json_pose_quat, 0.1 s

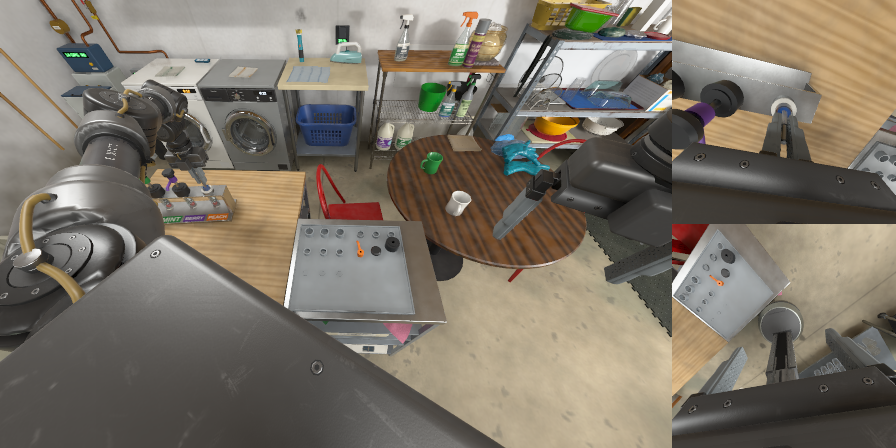R 368 -123 1358, 0 0 -100, 0 -100 0, 110. L 409 777 1033, 0 0 -100, 55 -83 0, 9. Base. Head 30 53. Camera 115 38 1591, 52 30 -80, 50 -87 0
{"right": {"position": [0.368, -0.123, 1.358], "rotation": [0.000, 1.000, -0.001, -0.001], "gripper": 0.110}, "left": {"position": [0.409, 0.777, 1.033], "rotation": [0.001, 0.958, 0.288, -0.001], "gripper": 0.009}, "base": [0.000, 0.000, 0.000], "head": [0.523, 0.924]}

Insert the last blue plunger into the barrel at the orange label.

{"right": {"position": [0.367, -0.124, 1.358]}, "left": {"position": [0.409, 0.777, 1.031], "rotation": [0.001, 0.958, 0.288, 0.000], "gripper": 0.006}}
